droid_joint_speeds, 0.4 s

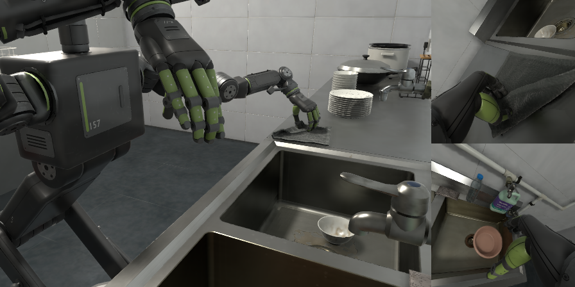R joints 124 46 -89 109 -97 104 -97, 460 -208 1109, 0 0 -100, 91 -42 0, 96, tips 15 -12 123, 21 106 124, 4 106 125, -13 107 122, -28 104 102. L joints 50 60 22 25 53 -82 -84, 422 724 820, 11 10 -99, -93 35 -6, 29, tips 15 -24 124, 21 -68 126, 4 -69 125, -12 -69 122, -28 -71 109. Torso joints 329. Camera 702 -600 1248, -43 83 -35, 89 45 -1

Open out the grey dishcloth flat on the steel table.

[0.00, 0.00, 0.00, 0.00, 0.00, 0.00, 0.00, 0.00, 0.000, 0.000, 0.000, 0.000, 0.000, 0.000, 0.000, 0.000, 0.000, 0.000, 0.000, 0.000, 0.000, 0.000, 0.000, -0.05, 0.02, 0.03, 0.02, 0.02, -0.02, -0.01, 0.83, 0.000, -0.008, 0.000, 0.000, 0.024, -0.001, 0.000, 0.017, 0.000, 0.000, 0.017, 0.000, 0.001, 0.015, 0.000, 0.000]
